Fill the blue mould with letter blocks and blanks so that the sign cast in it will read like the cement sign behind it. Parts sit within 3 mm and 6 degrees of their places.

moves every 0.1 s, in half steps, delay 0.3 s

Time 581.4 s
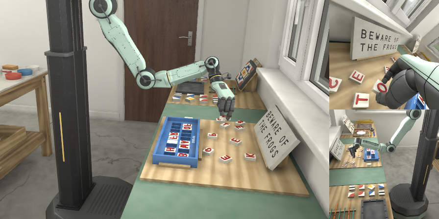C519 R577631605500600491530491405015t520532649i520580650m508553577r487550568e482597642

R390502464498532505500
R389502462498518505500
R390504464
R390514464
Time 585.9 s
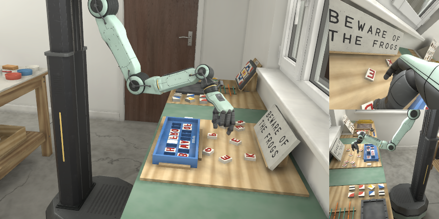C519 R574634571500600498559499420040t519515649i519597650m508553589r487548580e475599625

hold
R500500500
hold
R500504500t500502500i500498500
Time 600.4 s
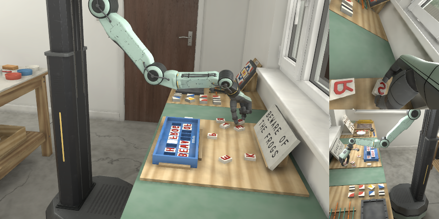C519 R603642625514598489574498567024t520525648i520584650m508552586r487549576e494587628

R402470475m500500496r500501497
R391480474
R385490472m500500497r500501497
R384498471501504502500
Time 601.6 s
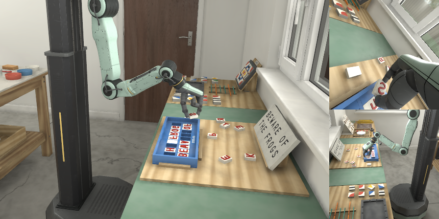C519 R539631610510599490595493531024t519525649i520584649m508553576r487551568e440611638

R462522489502530499500
hold
R497504499
hold
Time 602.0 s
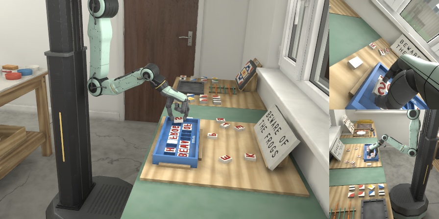C519 R523636606509599491599490490024t519525649i520584649m508553576r487551568e419611650

hold
hold
R502508499501500502500
R501514497504500503500
R497510495
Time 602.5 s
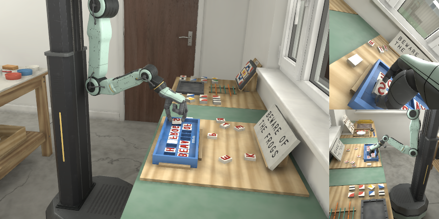C519 R522637606508599491599491488024t520525649i520584649m508553576r487551568e417610651

R495504494498500501500
R498504501491500509500
R503504505484500514500
R504504505489500510500
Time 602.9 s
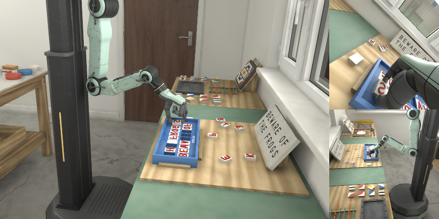C519 R522639605507599492599492488024t520525649i520584649m508553576r487551568e417611651

hold
hold
R501500502500500500500t500507499i501493499m500501499
R503500501499500503500t500502500i500498500m500501500
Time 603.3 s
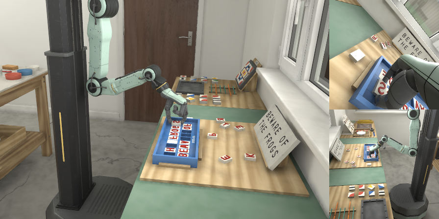C519 R522640605500599484599498488024t520526649i520584649m508553576r487551568e418611649

R503500501t500499500i500501500m500499500
Rm500499501
Rt500499500i500501500
R500498500
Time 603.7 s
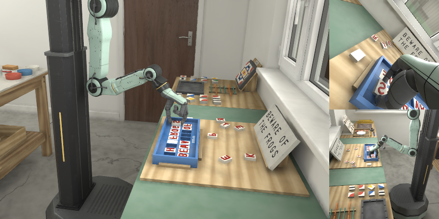C519 R522640606499599484599499488025t519525649i520584650m508554576r487551568e419611649

R500492500t500497500i500503500
R501482502t500494500i500507500m500499505r500499504
R506474508502502499500t500492500i500509500m500500507r500498507
R512468521504504498500i500507500m500499508r500497508
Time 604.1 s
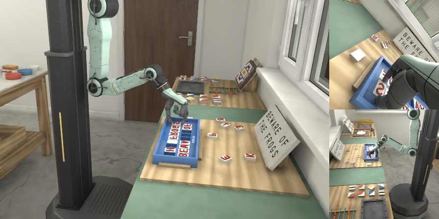C519 R522639606499599484599499488026t519524649i520586650m508553577r487551568e419611649

R529470548508504498500i500504500m500500507r500499506
R547480575514506498500m500500505r500500504
R556504591516508497500r500500503
R556526591515508495500m499500502
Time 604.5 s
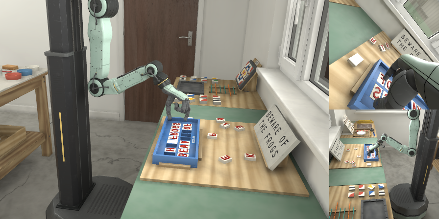C519 R523634608499599485599499486038t519516649i520595650m508552584r487549575e421611648

R545536572512506497500
R527538547508504498500m500500501
R513524523505502497500
hold
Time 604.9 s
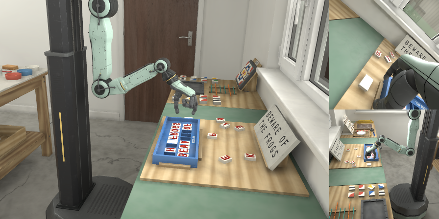C519 R535634627501600495598498481040t519515649i520596650m508552589r487548579e426611645

hold
hold
hold
R500502500
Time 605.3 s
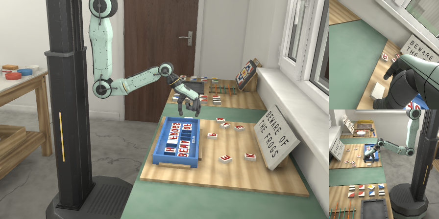C519 R539640633502600499598498479040t519515649i520596650m508552590r487548580e427612644

Re496490500
Re492480502
Re491474500
Re489470501
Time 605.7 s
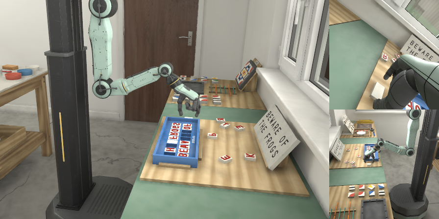C519 R539640633502600499598498479040t519515649i520596650m508552590r487548580e426612644

Re489466501
Re489462501
Re489460501
Re491460500
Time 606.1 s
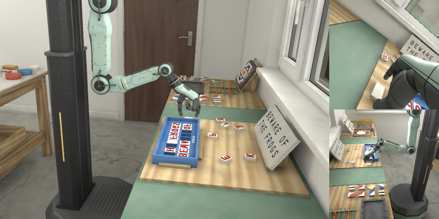C519 R539640633502600499598498479040t519515649i520596650m508552590r487548580e425606644

Re492460502
Re492462502
Re494464501
Re496468500
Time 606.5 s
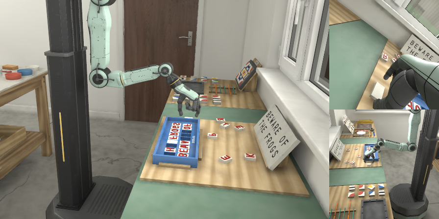C519 R539640633502600499598498479040t519515649i520596650m508552590r487548580e423597645

R500498500e496474500
Re498480501
hold
hold
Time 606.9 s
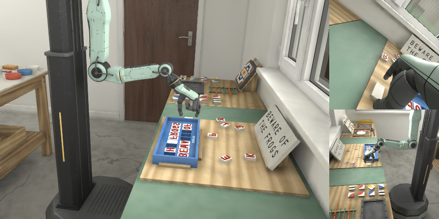C519 R539640633502600499598498479040t519515649i520596650m508552590r487548580e422589645

hold
hold
hold
R500518500t500502500i500498500
R497532499t500506500i500494500
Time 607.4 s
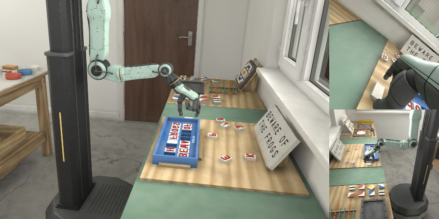C519 R539640633502600499598498479040t519515649i520596650m508552590r487548580e421587645

R497524499t500509500i500491500
Rt500511500i500490500
Rt500510500i500495500
Rt500503500i500496500
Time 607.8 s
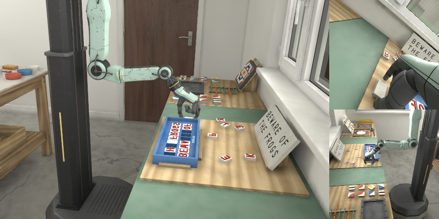C519 R538644633502600499598498479034t519519649i520592650m508552590r487548580e421587645

Rt500500499
R500496500t501503499i501493499m500500497r500501498
R500480500t501508498i501490498m500499496r500500496
R500464496t501509498m500500496
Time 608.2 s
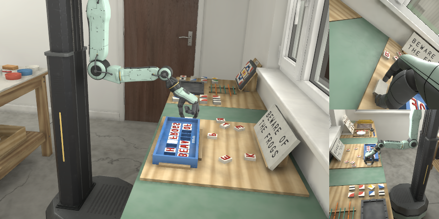C519 R538644633502600499598498479024t519526649i520587650m508552590r487548580e421587645

R498454477497498499500t501511498i501490498m500500496r500500497
R496450453m500500496r500500497
R492460422496496497500m500500496r500500497
R489474397494494496500m500500496r500501497
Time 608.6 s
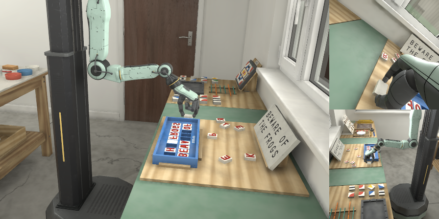C519 R538639632502600499598497479023t520526648i520584650m508552585r487548576e421587645

R486488387492494497500m500500496r500501497
R486498387492494497500
R485512388492494497500m500501497r500501497
R487520393492496497500
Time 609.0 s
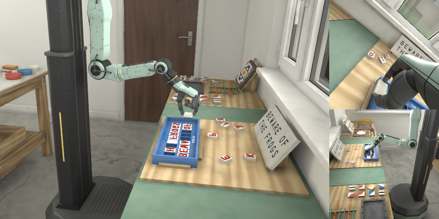C519 R536631613505600496598494483023t520526648i520584650m508552580r487549572e423587646

R490526418493498499500
R493524448495498498500m500501499r500502498
R495514476
R499504494
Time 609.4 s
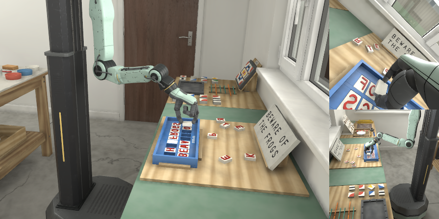C519 R533634589508599491599491487023t520526648i520584650m508553577r487550569e429587644

hold
R501500502498500501500
hold
hold
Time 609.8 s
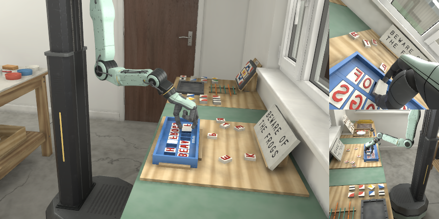C519 R533637584509599490599490488024t520526648i520584650m508554576r487552567e431587643

R498506501500498496500
R498514501498498492500
R495512504
R494504505502500499500
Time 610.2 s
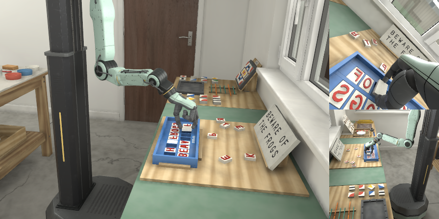C519 R533637584509599489599490488024t520526648i520584650m508554576r487552567e431587643

R498504501511500504500
R502504495518500509500
R502504495513500509500
hold
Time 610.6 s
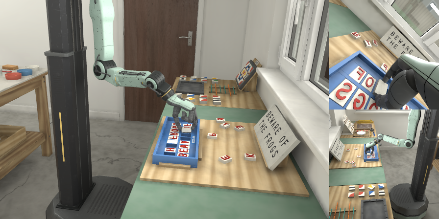C519 R532639585511599490599487489023t519527648i520585650m508554576r487552567e429587644

R500500500t501508499
hold
Rt500506499i501492498
R500500500503500501500t500502500i500497500
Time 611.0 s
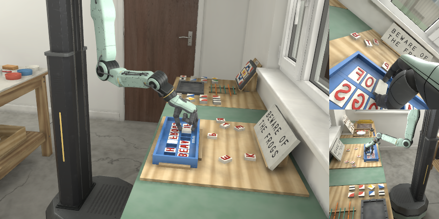C519 R532640584507600498599493488023t520527648i520585650m508554576r487552567e433587641

R501500497t500500499i500501500
Rt500499500
Rt500499500i500501500
Rt500499500
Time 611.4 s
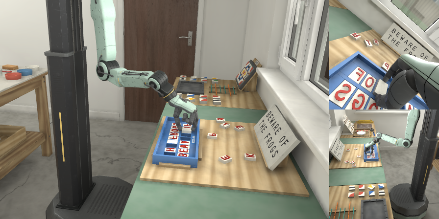C519 R532639584506600499599494488024t519527648i519586650m508554576r487552567e433587640

R500498500t500497500i500503500
R500490500t500495500i500504500
R500484500m500499504r500498504
R501478502m500499507r500497507
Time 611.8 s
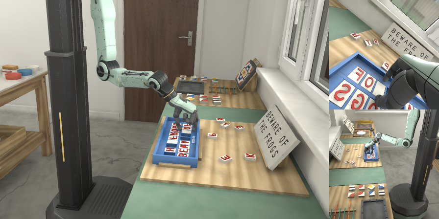C519 R532639584506600499599494488026t520526648i519587650m508554576r487552567e434587640

R505476502500504500500i500501500m500500507r500497508
R527478505500516500500t500499501m500500507r500499507
R554484512501526502500m500500506r500499505
R584492518501532502500m500500505r500500503
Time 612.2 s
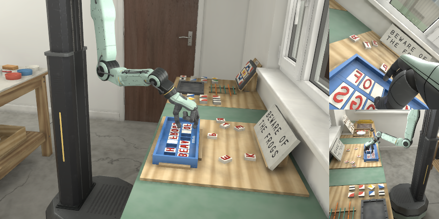C519 R533636584506600499599494488031t519521648i519591650m508553581r487549572e434587640

R608498522501534502500r500500502
R617498527500536500500
R614498530500536500500
R609498535500538500500
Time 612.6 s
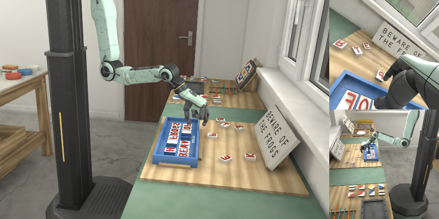C519 R547633587505600499594495467033t519520649i519592650m508553588r487548579e439587638

R606498536500538500500
R600500539500538500500
R594502540500538500500
R578506538500534500500
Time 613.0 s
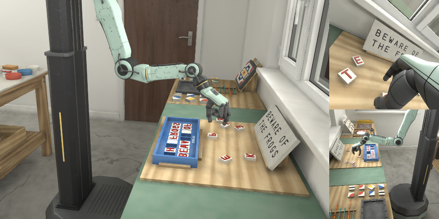C519 R572633594503600498581496442033t519520649i519592650m508553589r487549579e458583634

R559512532500528500500
R550518527500526500500
R542520524502522499500
R534524521502516499500
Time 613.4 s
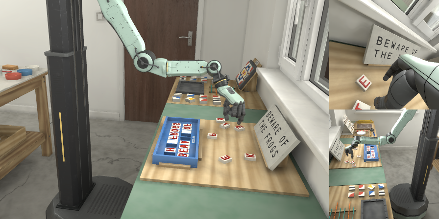C519 R591634602501600498563497422033t519520649i519592650m508553589r487549579e480573636

R522520514500510500500
hold
hold
hold
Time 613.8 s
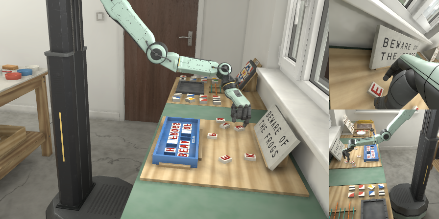C519 R599639607501600498550498414033t519520649i519592650m508553589r487549579e495563639

hold
R500520500t500503500i500498500
R500536500t500506500i500494500e517480499
R500526500500502500500t500509500i500491500
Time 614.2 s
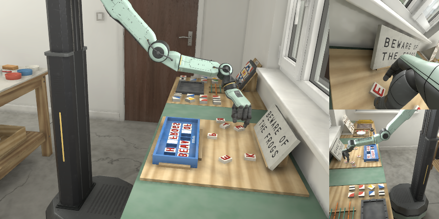C519 R600639607501600498550498413033t519520649i519592650m508553589r487549579e497561639

Rt500511500i501490500
Rt500501500i500498500
Rt500505499i501495499m500500499r500500499
Rt500509498i501490498m500500496r500500496
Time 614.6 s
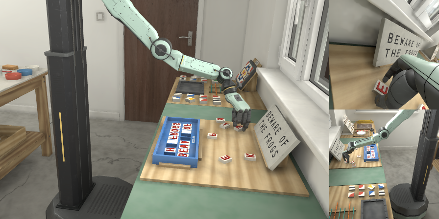C519 R600645607501600498549498413022t520528649i520585650m508553589r487549579e500558639

R499498498500498500500t501511498i502489498
R496482495500494500500t501510498m500500496r500500496
R488466494500488500500t501511498i501491498m500500496r500500497
R478464491500478500500m500500496r500500497
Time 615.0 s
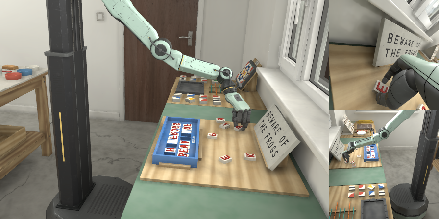C519 R600644607501600498549498413016t519531649i520580650m508553586r487549577e500558639

R470470488497470499500i501490498m500500496r500501497
R468474484497468499500
R468474484500466500500m500500497r500501497
R463478482500460500500m500500497r500501497
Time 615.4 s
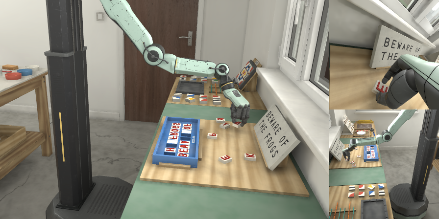C519 R596638606501600498560497420015t519532649i520580650m508553581r487549573e492565638

R457482478497456499500
R454484478497454499500m500501498r500501498
R454490478497452499500
R455498479499452498500
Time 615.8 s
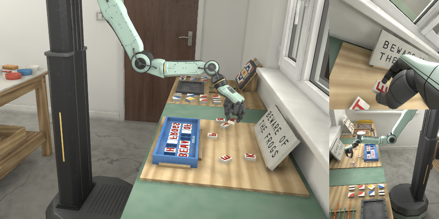C519 R588632602502600497580496440015t519532649i520580650m509553577r487550569e477574635

R457502478500454500500
R456500477498454501500
R454500478497452499500
R454500478499452498500
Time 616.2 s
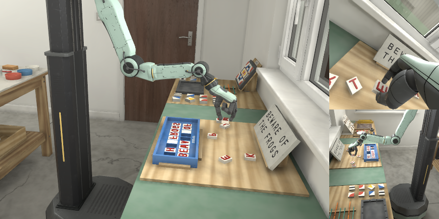C519 R578631597505600496596494473016t519532649i520580650m508554576r487551568e465579632

R453502476500452500500
R450502475500448500500
R448502474500446500500
R444502471500442500500
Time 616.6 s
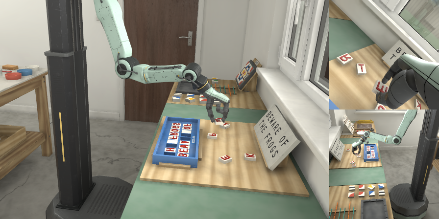C519 R568630592508600497599493509016t519532649i520580650m508554576r487551568e459581628

R442502470500438500500
R438502467500434500500
R432502464502428499500
R429504463502424499500
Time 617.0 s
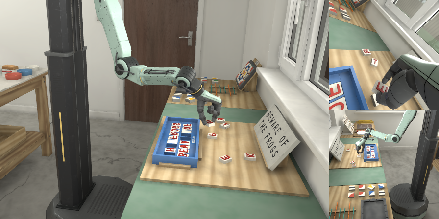C519 R556630587510599499586491550016t519532649i520580650m508554576r487551568e459579621

R429514463500424500500
R435522465501430502500
R449524476502446504500
R466524485502464504500
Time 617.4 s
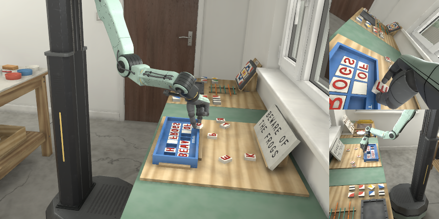C519 R542631579512599505547489588016t519532649i520580650m508554576r487551568e464574609

R482516491500482504500
R494504496499494503500
hold
hold
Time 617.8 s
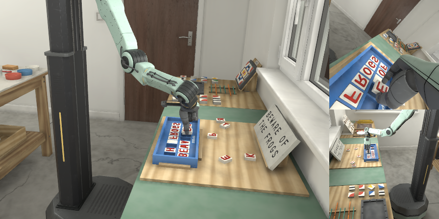C519 R532637574510599511513488598016t519532649i520580650m508554576r487551568e470567600

R500506500501502502500
R497512499503502501500
R495510498
R496506495
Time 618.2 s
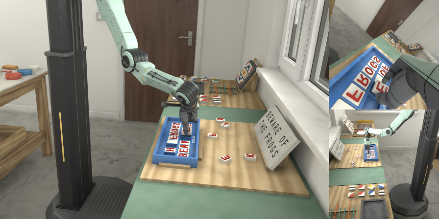C519 R531637574509599511512488599016t519532649i520580650m508554576r487551568e471566599

R500506500493502508500t502510498r500501500
R504506505484502514500
R504504505487500510500
hold
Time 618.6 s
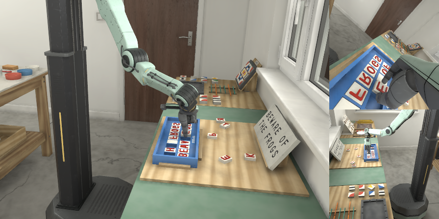C519 R531639574508599511513488598016t519532649i520580650m508554576r487551567e471566598

hold
hold
R501500502t501505499i501495499
R502500504499500503500t501500500i500499500
